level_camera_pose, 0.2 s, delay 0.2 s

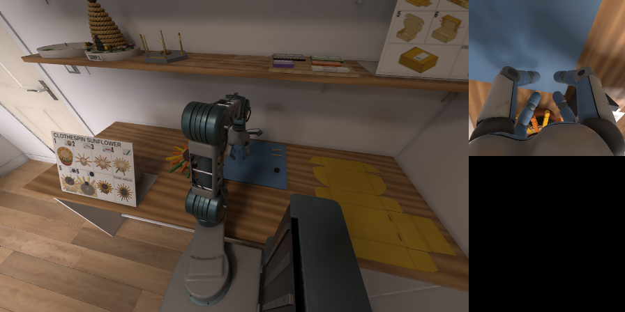R 20 556 590, 0 100 0, -71 -1 -70, 41, tips 0 -30 157, 31 0 157, 0 30 157, -31 0 157. Base. Head -78 44. Camera 675, 0 69 72, 100 0 0
R505639398500600500429499430041t500500500i500500500m500500500r500500500 B500500500 E500500

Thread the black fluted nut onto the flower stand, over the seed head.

R535645394500600500413500450036t500501500i498500500m500498500r502500500
